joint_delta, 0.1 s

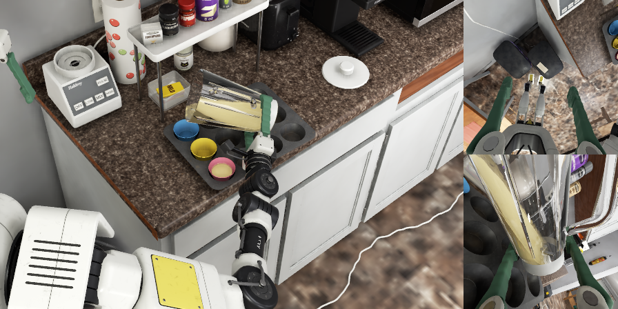R joints 44 51 -30 73 10 7 -13, 777 -562 114, 100 9 0, 3 -35 94, 101. L joints 156 -4 -106 76 -84 46 166, 514 -9 379, 0 0 -100, 0 -100 0, 124. Torso joints 500. Camera -503 -587 1447, 65 4 -76, 10 -99 3

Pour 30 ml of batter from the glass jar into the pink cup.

R497499503501501502508490 L500503502505500498503500
